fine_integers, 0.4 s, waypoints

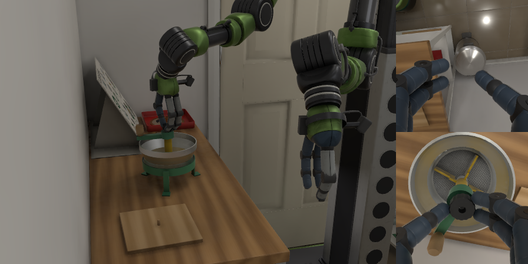R 586 105 176, 0 1 -100, -38 93 1, 26, tips 0 -23 145, 12 19 146, -12 20 146. L 383 612 208, 0 0 -100, 17 99 0, 30, tips 0 24 146, 12 -23 147, -12 -23 147. Base. Camera 737 1266 569, -19 -92 -34, -98 20 -1
58569,10498,17624,6073,-30806,-107,2555,0,-2296,14474,1152,1934,14578,-1151,2005,14599,38331,61155,20809,-2661,-31295,34,2961,0,2384,14567,1151,-2306,14654,-1152,-2267,14668,0,0,0

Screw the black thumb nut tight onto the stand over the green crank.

58405,10405,17703,20243,-23988,-95,2562,0,-2118,14571,1151,1833,14670,-1151,1891,14705,38269,61082,20873,-2661,-31297,32,2987,0,2389,14563,1151,-2334,14646,-1151,-2275,14662,6,15,0
